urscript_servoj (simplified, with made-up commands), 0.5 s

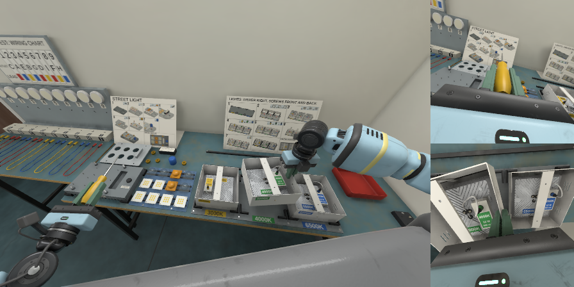R joints 74 65 -72 109 77 -88 48, 412 -358 156, -1 -1 -100, -9 -100 1, 2. L joints 74 82 -114 130 -64 -59 -50, 417 336 221, 98 -17 1, -17 -98 0, 26. Torso joints 506. Base. Head -8 42. Camera 112 -12 638, 74 -10 -67, -14 -99 0
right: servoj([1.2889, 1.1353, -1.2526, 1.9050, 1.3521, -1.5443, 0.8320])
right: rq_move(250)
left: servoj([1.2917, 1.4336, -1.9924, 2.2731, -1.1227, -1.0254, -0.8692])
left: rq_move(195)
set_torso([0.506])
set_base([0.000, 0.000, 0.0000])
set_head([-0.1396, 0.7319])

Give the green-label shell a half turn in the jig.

right: servoj([1.3941, 0.9506, -1.3176, 1.6583, 1.3611, -1.5454, -0.0395])
right: rq_move(254)
left: servoj([1.2899, 1.4328, -1.9938, 2.2713, -1.1247, -1.0260, -0.8669])
left: rq_move(254)
set_head([-0.1414, 0.7299])
